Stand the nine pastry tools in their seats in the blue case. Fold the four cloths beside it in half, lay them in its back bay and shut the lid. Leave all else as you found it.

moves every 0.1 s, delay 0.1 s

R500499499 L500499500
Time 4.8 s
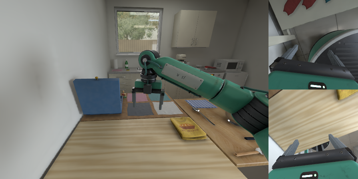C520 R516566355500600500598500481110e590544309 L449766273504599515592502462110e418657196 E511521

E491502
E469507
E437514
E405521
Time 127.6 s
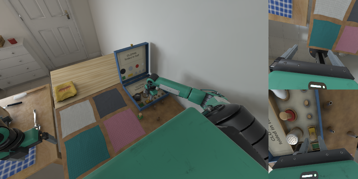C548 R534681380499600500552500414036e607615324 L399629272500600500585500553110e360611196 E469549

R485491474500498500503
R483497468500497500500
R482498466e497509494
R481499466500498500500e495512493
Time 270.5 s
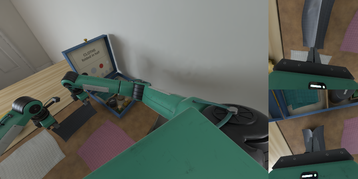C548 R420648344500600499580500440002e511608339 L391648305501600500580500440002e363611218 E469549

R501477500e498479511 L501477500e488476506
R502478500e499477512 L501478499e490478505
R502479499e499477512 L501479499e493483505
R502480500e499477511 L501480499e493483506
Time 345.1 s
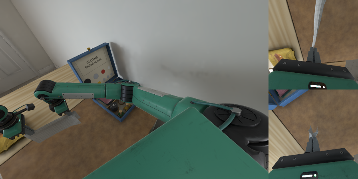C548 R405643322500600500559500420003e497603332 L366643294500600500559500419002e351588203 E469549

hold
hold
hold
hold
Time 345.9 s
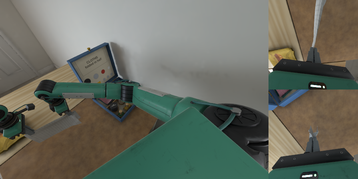C548 R405643323500600500559500420003e497603332 L366643294500600500559500419002e351588202 E469549

R507499507501499500500 L508498504500499501500
R510498511501497500500 L512498508500497501500
R513498514501496501500 L516498511501496501500
R515499518501496501500 L520498512501496501500
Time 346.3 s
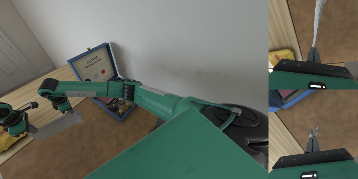C548 R408643326500600501562501421003e499603334 L370643297499600500562501421002e351589205 E469549

R517499520501496500500 L522498513501496501500
R517498521502495500500 L522498514501495501500
R517498521502495500500 L522498515501495501500
R517498520502496500500 L523498515501496501500
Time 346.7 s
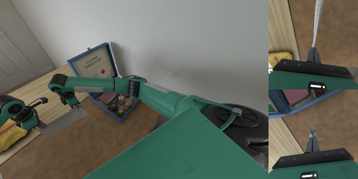C548 R415643336499600503568503426003e508602341 L380642304497600502568503427002e354593214 E469549

R517498520501495500500e516501508 L523498514501496501500
R517499521501495500500 L522498514501495501500
R517499520502495500500 L522498515501495501500
R517498520502495501500 L523499515501495501500
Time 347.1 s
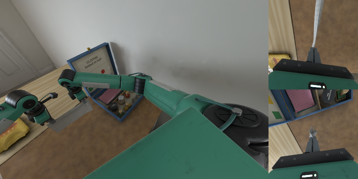C548 R422643345498600505573505432003e515601345 L389642310496600503573505432002e357595223 E469549

R517499520502496500500 L523499514501495501500
R515499519501496500500 L521498513501495500500
R513498516501496500500 L518498512501496500500
R511498513501497500500 L515498510501497501500
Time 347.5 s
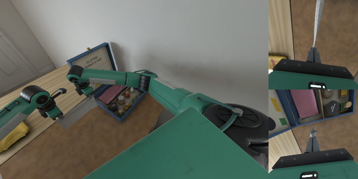C548 R427643353498600507577506436003e520600347 L397641316495600504577506436002e360597230 E469549

R509499510501497500500 L512499507501498501500
R507499507501498500500 L509499505500498500500e504499509
R505499504 L506499503
R503499502
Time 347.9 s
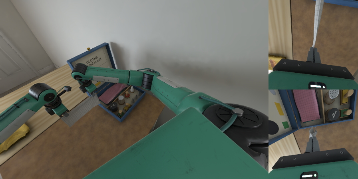C548 R431643357497600508579507439003e525599349 L402642319495600504579507439002e362598235 E469549

hold
hold
hold
hold
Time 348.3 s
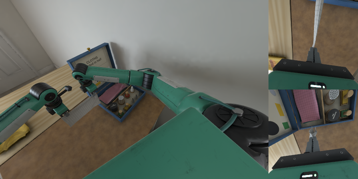C548 R431643357497600508579507439003e525599350 L402642319495600504579507439002e363598235 E469549

R501498499
hold
hold
hold
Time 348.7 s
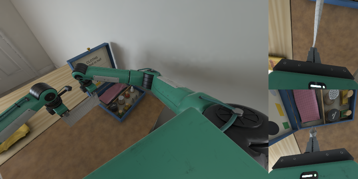C548 R431642357497600508579507439003e525599350 L402642319495600504579507439002e362598235 E469549

L501499499
hold
hold
hold
Re498510495
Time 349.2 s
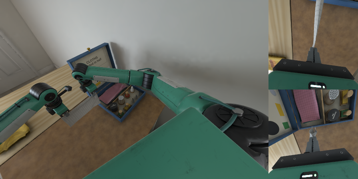C548 R431642357497600508579507439003e525599350 L402642319495600504579507439002e362598235 E469549

Re495521488
Re493528482
R501499500e491528480
Re490526479
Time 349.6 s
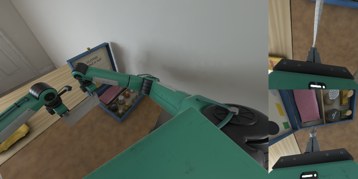C548 R431642357497600508579507439003e523606345 L402641319495600504579507439002e362598235 E469549

R501499500501500500500e488524478
Re489520480
hold
hold
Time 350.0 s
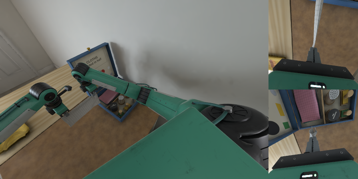C548 R431642357497600508579507439003e519618336 L402641319495600504579507439002e362598236 E469549

hold
hold
hold
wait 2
R504499503 L503499503
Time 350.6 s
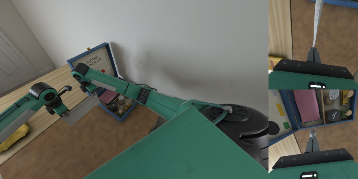C548 R431642357497600508579507439003e519617336 L402641319495600504579507439002e362598236 E469549

R507498508e506493508 L506499508
R510498514e511488514 L510499513501500501500
R513499519e514484517 L513499518
R515499523501499500500e518480520 L515500522
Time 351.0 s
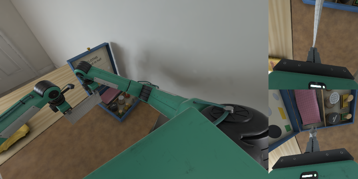C548 R435642363497600508579507439003e524613341 L406642325494600505579508439002e365598241 E469549

R516497526501499501500e519478521 L516499524
R517498526e516484515 L517499525500500501500
R517498526 L517499526
R516498526 L516499525501499501500
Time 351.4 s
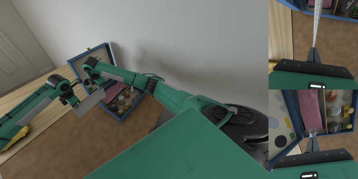C548 R441642375496600509580508440003e532607347 L412642336493600504579508439002e373598253 E469549

R515499526501500501500 L515499525
R515499526 L515499526502500502500
R515499527502500501500 L515499526
R514499527502500502500 L514499526501500502500
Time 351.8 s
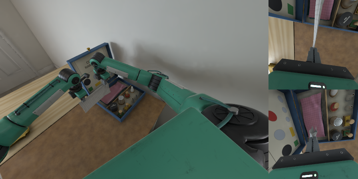C548 R448642387495599510579510440003e537604350 L419642348492599506579510439002e381597263 E469549

R514500527502500502500 L514499527502500502500
R514500527502500502500e505497503 L514499527502500502500
R514499527e504497502 L513499527502500502500
R513499527501500502500 L513500527502500502500
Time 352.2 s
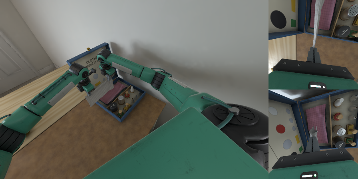C548 R454642399492599512579513440003e540602351 L425642361489599508579514440002e391594273 E469549

R513499527502500502500 L513500526502500502500
R513500527502500502500 L513499526502500502500
R513500527502500502500 L513499526502500502500
R510501525502500502500 L510501525502500502500
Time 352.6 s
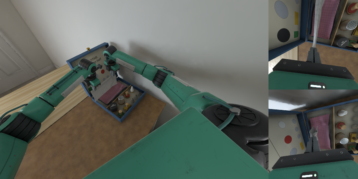C548 R459642410489599513579517441003e542600352 L430642371487599510578517440002e399592279 E469549

R505503523502500502500 L505503523502500503500
R499505519503500502500 L499505519502500503500
R495507515503500502500 L494508515503500502500
R492507510502500502500 L491509510503500502500
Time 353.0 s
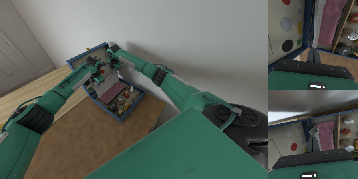C548 R460645421486598517578521441003e540598353 L431645382483598513577521440002e411589286 E469549

R491507506502500502500 L490508507502500502500
R492505503 L492505504
R495503502501500501500 L495503501501500501500
hold
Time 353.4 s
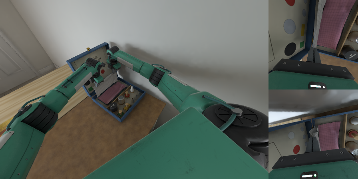C548 R457648424484597518578524442003e537597353 L428648385481597514577524441002e414589287 E469549

L499499499
R500499498
hold
hold
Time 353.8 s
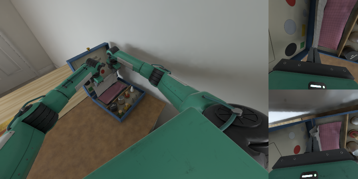C548 R457648424484597518578524442003e537598353 L428648385480597515577524441002e414589287 E469549

hold
R499498498 L499499497
R498498497
L499499497
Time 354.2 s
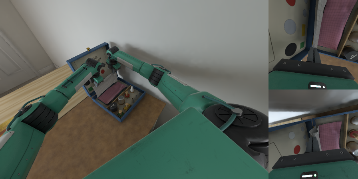C548 R456648424484597518578524442003e536598353 L428648385481597515577524441002e414589287 E469549

hold
hold
hold
hold
